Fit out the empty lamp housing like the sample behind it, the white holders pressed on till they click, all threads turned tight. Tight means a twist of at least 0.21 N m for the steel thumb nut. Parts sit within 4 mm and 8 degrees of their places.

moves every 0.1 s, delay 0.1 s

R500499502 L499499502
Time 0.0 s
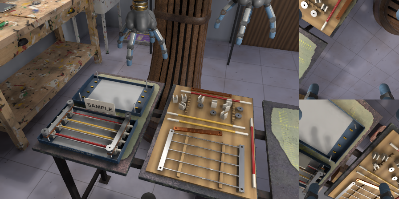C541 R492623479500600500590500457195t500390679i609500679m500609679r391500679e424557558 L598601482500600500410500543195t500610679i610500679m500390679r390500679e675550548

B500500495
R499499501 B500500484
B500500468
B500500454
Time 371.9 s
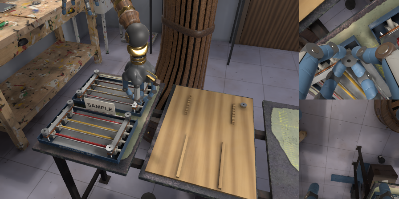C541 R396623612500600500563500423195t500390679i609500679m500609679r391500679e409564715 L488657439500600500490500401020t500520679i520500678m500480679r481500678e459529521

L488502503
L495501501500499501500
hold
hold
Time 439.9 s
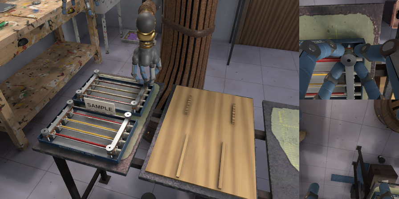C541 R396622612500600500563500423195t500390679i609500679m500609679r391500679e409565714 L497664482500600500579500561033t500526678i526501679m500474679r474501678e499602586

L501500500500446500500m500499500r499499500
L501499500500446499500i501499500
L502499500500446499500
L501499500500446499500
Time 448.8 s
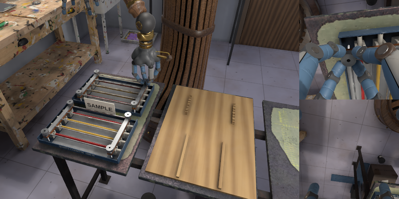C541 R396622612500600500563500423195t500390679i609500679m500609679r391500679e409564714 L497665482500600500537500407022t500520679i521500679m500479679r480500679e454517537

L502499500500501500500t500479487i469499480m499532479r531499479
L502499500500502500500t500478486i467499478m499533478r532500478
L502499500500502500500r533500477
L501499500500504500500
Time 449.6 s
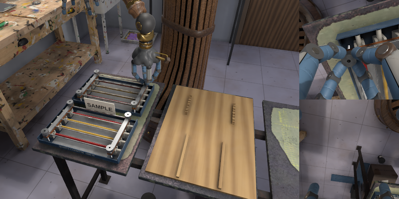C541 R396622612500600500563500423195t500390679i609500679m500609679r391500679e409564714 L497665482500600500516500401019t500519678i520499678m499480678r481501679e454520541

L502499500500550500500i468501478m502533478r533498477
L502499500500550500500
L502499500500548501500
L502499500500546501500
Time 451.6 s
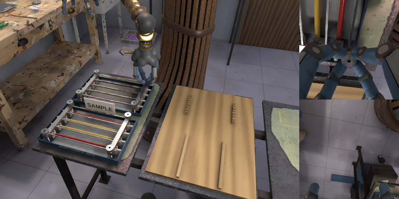C541 R396622612500600500563500423195t500390679i609500679m500609679r391500679e409564714 L497665483500600500442500582019t500519678i520500678m499480678r481501679e470571580

hold
hold
L502498499500510500500
L502498499500521500500
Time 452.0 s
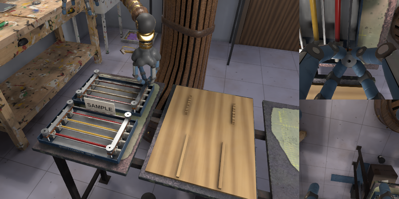C541 R396622612500600500563500423195t500390679i609500679m500609679r391500679e409564714 L497665483500600500446500584019t500519678i520500678m499480678r481501679e470572580

L502498499500526500500i469503479m504532478r533495477
L501498499500526500500
L501498499500526501500
L501498499500525501500e513515504
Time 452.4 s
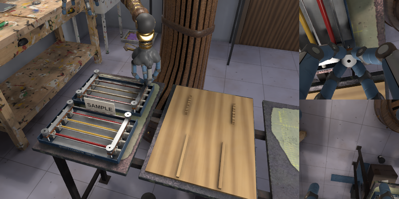C541 R396622612500600500563500423195t500390679i609500679m500609679r391500679e409565714 L497665483501600500479500598019t500519678i520500678m499480678r481501679e476579583

L501498499500515501500
L501498499500505500500
hold
hold
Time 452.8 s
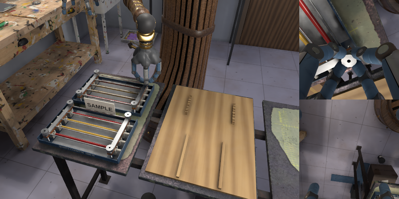C541 R396622612500600500563500423195t500390679i609500679m500609679r391500679e409564714 L497665483500600500502500600019t500519678i520500678m499480678r481501679e480584584

L501498499499509501500
L501498499500519501500
L501498499500523500500
L501498499500523500500
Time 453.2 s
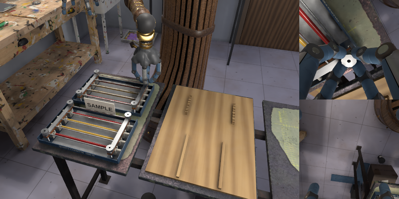C541 R396622612500600500563500423195t500390679i609500679m500609679r391500679e409564714 L497665483500600500516500599019t500519678i520500678m499480678r481501679e482587585

L501498499500522501500i468504478m505532478r533494476
L501498499500521501500
L501498499500513500500
hold
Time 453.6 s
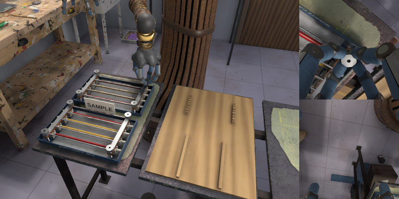C541 R396622612500600500563500423195t500390679i609500679m500609679r391500679e409564714 L497665482500600500547500588019t500519678i520500678m499480678r481501678e489594586

hold
L501498499500509501500
L501498499500518501500
L501498499500521500500
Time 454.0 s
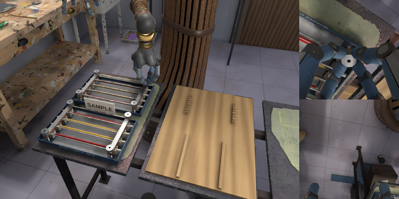C541 R396622612500600500563500423195t500390679i609500679m500609679r391500679e409564714 L497665482500600500555500584019t500519678i520500678m499480678r481501678e491595586

L501498499500522500500
L501498499500522501500
L501498500500520501500e514511499
L501498500500513500500
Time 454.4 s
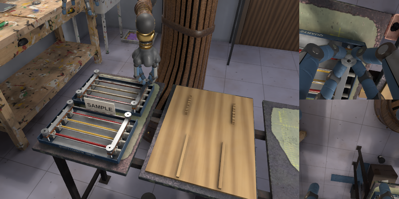C541 R396622612500600500563500423195t500390679i609500679m500609679r391500679e409564714 L497665482500600500580500559019t500519678i520500678m499480678r481501678e500603586

Li468505478m506532478r533493476
hold
hold
L501498500500509501500
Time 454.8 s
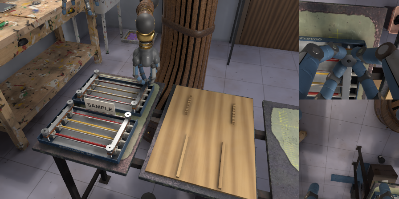C541 R396622612500600500563500423195t500390679i609500679m500609679r391500679e409564714 L497665482501600500584499554019t500519678i520500678m499480678r481501678e501603586

L501498500500518501500
L501498500500521500500
L501498499500521500500
L501498500500522500500
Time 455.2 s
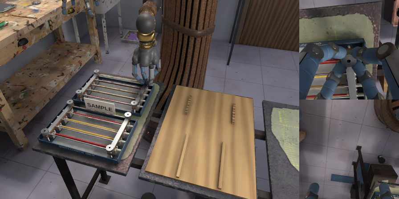C541 R396622612500600500563500423195t500390679i609500679m500609679r391500679e409564714 L497665482500600500595500532019t500519678i520500678m499480678r481501678e509609585

L501498500500520501500
L501498500500513501500i468506478m507532478r533492477
hold
hold
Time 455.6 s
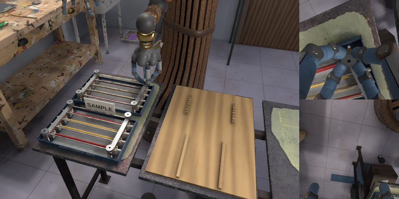C541 R396622612500600500563500423195t500390679i609500679m500609679r391500679e409564714 L497665482500600500599500511019t500519678i520500678m499480678r481501678e513612584

hold
hold
L501498500500510500500
L501498500500518500500
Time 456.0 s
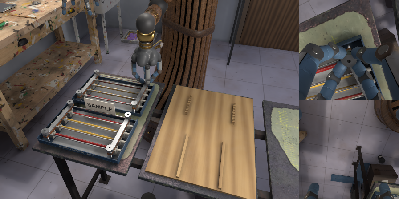C541 R396622612500600500563500423195t500390679i609500679m500609679r391500679e409564714 L497665482500600500600500509019t500519678i520500678m499480678r481501678e514612584

L501498500500521500500
L501498500500521500500
L501498500500521500500
L501498500500520501500e514508492
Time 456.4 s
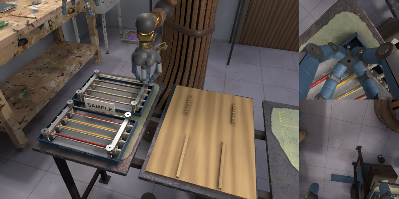C541 R396622612500600500563500423195t500390679i609500679m500609679r391500679e409564714 L497665482501600500598499479019t500519678i520500678m499480678r481501678e521616582

L501498500500513501500
Lt499479487i468508478m509532478r533490477
hold
hold
L501498500500509500500
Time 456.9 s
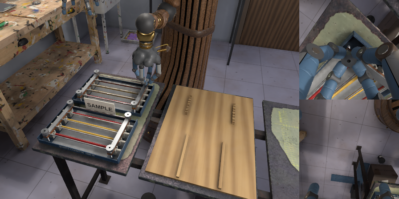C541 R396622612500600500563500423195t500390679i609500679m500609679r391500679e409565714 L497665482500600500594500465019t500519678i520499678m499480678r481501678e525618580

L501498500500517500500
L501498500500520500500
L501498500501519500500
L501498500501519500500
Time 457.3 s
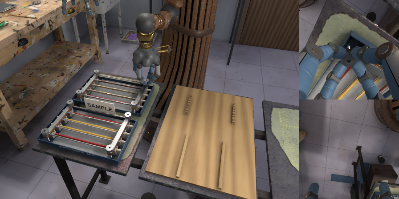C541 R396622612500600500563500423195t500390679i609500679m500609679r391500679e409565714 L497665482500600500586500449019t500519678i520499678m499480678r481501678e530620578

L501498500500518501500
L501498500500512501500t499478486i468510477m510532478r533489476
hold
L501498500500502500500
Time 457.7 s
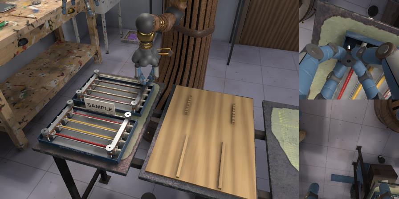C541 R396622612500600500563500423195t500390679i609500679m500609679r391500679e409565714 L497665482500600500572500431019t500519678i520499678m498480678r481502678e535622575

Lt499479487r533488477
L501498500500503500500
L501498500500507500500e497499500
L501498500500511500500e493497502
L501498500500513501500t499478487i468512477m512532478r532487477
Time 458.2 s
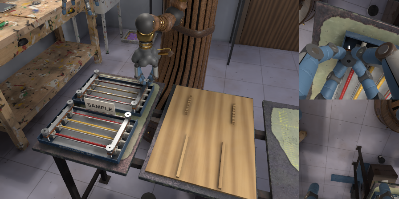C541 R396622612500600500563500423195t500390679i609500679m500609679r391500679e409565714 L497665482500600500570500428019t500519678i520498678m498480678r481502678e535622575

L501498500500513501500t499478487
L501498500500509500500t499478486i468514477m514532478r532485477
L501498500500505500500t499478486i468516477
Lt499478486m516532477r532484477
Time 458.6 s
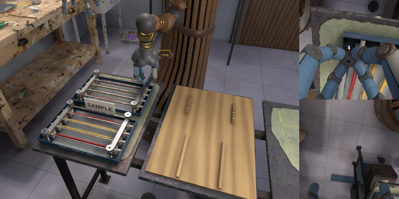C541 R396622612500600500563500423195t500390679i609500679m500609679r391500679e409564714 L497665482500600500559500420020t500519678i519496678m496480678r481503678e535622575

Lt499478486i468517477r532483477
L501498500500503500500t499483490i473510482m509527483r527490482
L501498500500506500500t500494497i491504496m504509496r509496496e499500498
L501498500500509500500t500501500i501500500m500499500r499500500e498500499
L501498500500510500500t500501500m501499500r499499500e498500499
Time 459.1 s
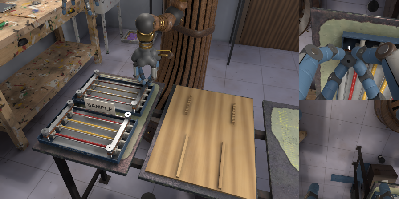C541 R396622612500600500563500423195t500390679i609500679m500609679r391500679e409564714 L497665482500600500557500418020t500520678i520496678m495480679r481504679e535622575

L501498500500510500500t500501499i501502499m502498499r498498499e498500499
L501495500t500501499i501502499m502498499r498498499
L502492500t500504500i504503500m502495500r494498500
L502486500t500505500i505504500m503495500r494498500
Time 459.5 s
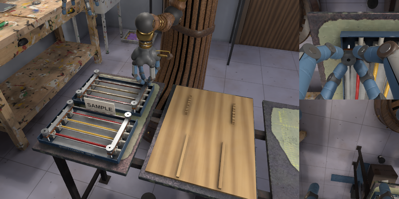C541 R396622612500600500563500423195t500390679i609500679m500609679r391500679e409565714 L497664482500600500547500412026t500523678i523496678m496477678r478503678e534622575

L501481500m503497500r496498500
L501483498500495500500t500502500m502498500r498498500e491498495
L500489496501489501500e481494500
L500495496501480501500e473490505
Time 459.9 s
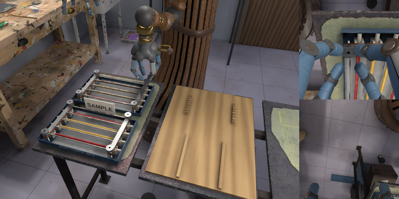C541 R396622612500600500563500423195t500390679i609500679m500609679r391500679e409564714 L497657482500600500552500414035t500527678i528500678m499473678r473501678e530621574

L500499496500470500500e468487509
L500500495499459499500m501500500e460482511
L499500493499451499500e453476511
L498500491500448500500e450472507
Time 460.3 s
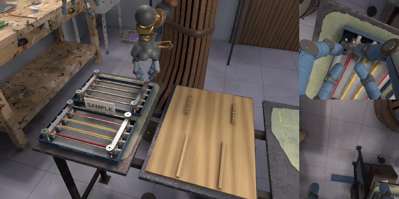C541 R396622612500600500563500423195t500390679i609500679m500609679r391500679e409565714 L496656480500600500582500443036t500527678i528500678m499472678r472500678e519616577

L498500489500447500500e450469502
L498499488500447499500e452468498
L497499488499447499500e455466496
L497500486499447499500e458465492
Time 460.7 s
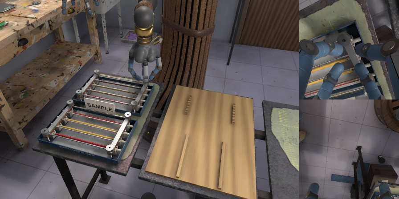C541 R396623612500600500563500423195t500390679i609500679m500609679r391500679e409565714 L495656475500600501598500519036t500528679i528500678m500472678r472500678e497603577

L496500484499447500500e460464487
L495500482500447500500
L495499481500447499500
L495499481499447499500
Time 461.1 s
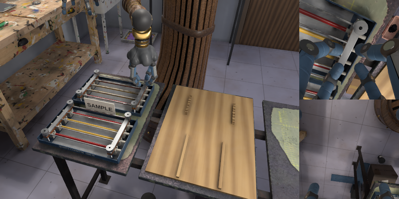C541 R396622612500600500563500423195t500390679i609500679m500609679r391500679e409565714 L493656468499600501554500584036t500528679i528500678m500472678r472500678e479587571

L495499481499448500500e474465478
L495499481499449500500e477465476
L495499481499449500500e481469476
L496500482499450500500e485472476
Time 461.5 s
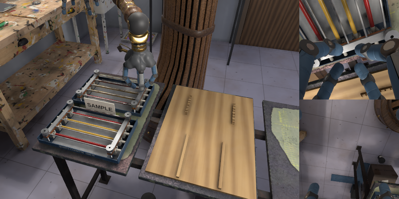C541 R396622612500600500563500423195t500390679i609500679m500609679r391500679e409564714 L490656460500600500478499597036t500528679i528500678m500472678r472500678e468572560

L496499483500451500500
L495499483500452500500
L496500484500452500500
L497499486499452500500
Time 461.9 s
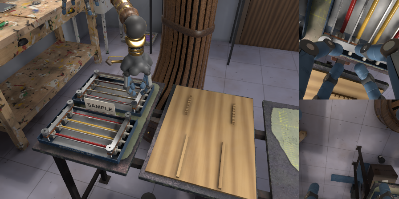C541 R396622612500600500563500423195t500390679i609500679m500609679r391500679e409564714 L488656452500600501417499556036t500528679i528500678m500472678r472500678e462560549

L497499487499452499500e493477482
L498499489500452500500
L498499489500452500500
L498499490500452500500
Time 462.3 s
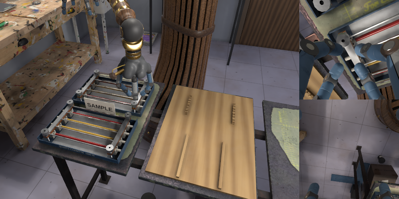C541 R396622612500600500563500423195t500390679i609500679m500609679r391500679e409565715 L486656446500600500401500486036t500528679i528500678m500472678r472500678e459550540

L498501492499452500500e498484486
L499503493499453500500
L500504495500458500500
L500503496500465500500
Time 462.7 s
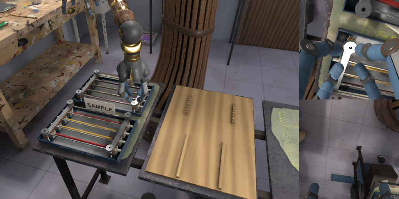C541 R396622612500600500563500423195t500390679i609500679m500609679r391500679e409564715 L485657442500600500435500424036t500528679i528500678m500472678r472500678e459544534

L500503496500475500500
L500504496500484500500
L500503497500492500500
hold
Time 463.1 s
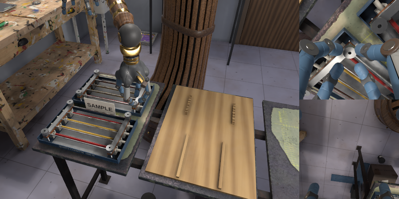C541 R396622612500600500563500423195t500390679i609500679m500609679r391500679e409564715 L484659440500600500471500404036t500528679i528500678m500472678r472500678e459542530

hold
L502499500
Li499500500
L502499500500496500500t500498499i496500499m500504499r503500499e500496497
L501500500500491500500t500500501i499500500m500501500r500500501
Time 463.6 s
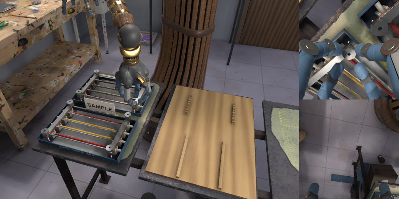C541 R396622612500600500563500423195t500390679i609500679m500609679r391500679e409564715 L484659440500600500473500404036t500527678i528500678m500472678r472500678e459542530

L501502500500489500500t500498499i497500499m500503499r503500499
L502504500500488500500t500501501i501500501m500499501r499500501
L502507500500488500500
L501511500500489500500m500498501
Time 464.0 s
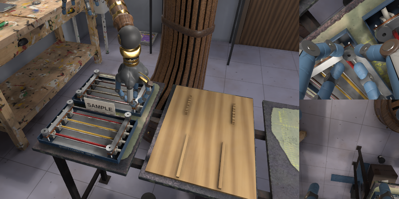C541 R396622612500600500563500423195t500390679i609500679m500609679r391500679e410564715 L484660440500600500490500400033t500527679i526500678m500474678r474500679e459541529

L501511500500489501500
L501507500500489501500t500497500i498500500m500502500r502500500
L501503500500493500500t500494500i495500500m500505500r505500500
L501502500t500494500r506500500
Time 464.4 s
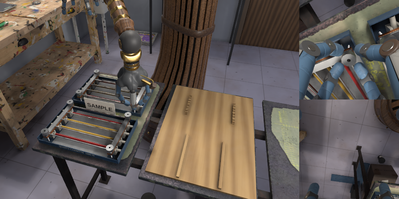C541 R396622612500600500563500423195t500390679i609500679m500609679r391500679e410564715 L484664440500600500507500400032t500526679i526500679m500474679r474500679e460543527

Lt500494500i495500500m500505500r506500500
Lt500494500i495500500m500505500r506500500
Lt500498499i498500499m500502499r502500499
Lt500491494i487500492m500513492r513500492
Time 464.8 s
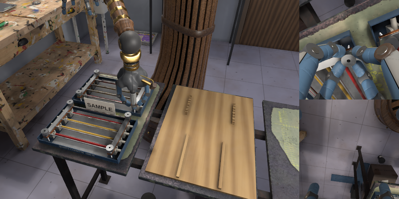C541 R396622612500600500563500423195t500390679i609500679m500609679r391500679e410564715 L484664440500600500507500400023t500520680i522500680m500478680r479500680e460543527

Lt500482489i475500484m500526484r525500484
Lt500476484i466500477m500534477r534500476
Lt500477485i468500478m500533478r533500478
L502498500500501500500r532500478
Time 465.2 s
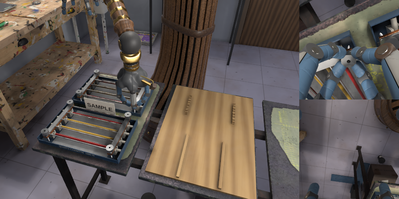C541 R396622612500600500563500423195t500390679i609500679m500609679r391500679e410564715 L484665440500600500507500400019t500519678i520500678m500479678r481500678e460543527

L502498500500502500500t500478486
L502498500500502500500
L501498501500504500500
L501498500500512500500
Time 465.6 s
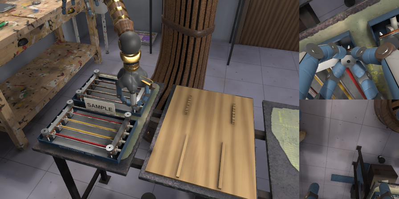C541 R396622612500600500563500423195t500390679i609500679m500609679r391500679e410564715 L484665440500600500503500400019t500519678i520500678m500480678r481500678e460544528

L502498500500523501500e500503503
L502498500499535501500
L502498500500543500500
L502498500500547500500e503514507
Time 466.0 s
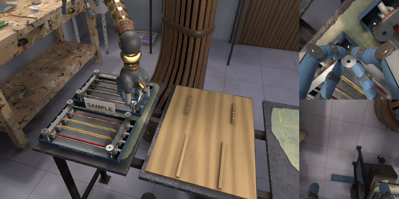C541 R396622612500600500563500423195t500390679i609500679m500609679r391500679e410565715 L484665440500600500464500407019t500519678i520500678m500480678r481500678e460546529

L502498500500548500500
L502498500500548500500e503514507
L502498500500547500500
L502498500500544501500
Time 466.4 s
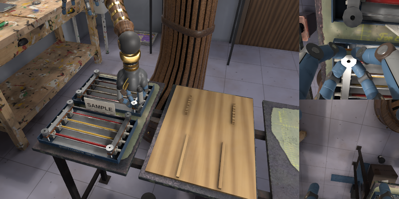C541 R396622612500600500563500423195t500390679i609500679m500609679r391500679e410564715 L484665440501600500411501454019t500519678i520500678m500480678r481500678e461552533

L502498500500541501500e505515505
L502498500500537500500
L502498499500534500500
L502498499500531501500e504510502
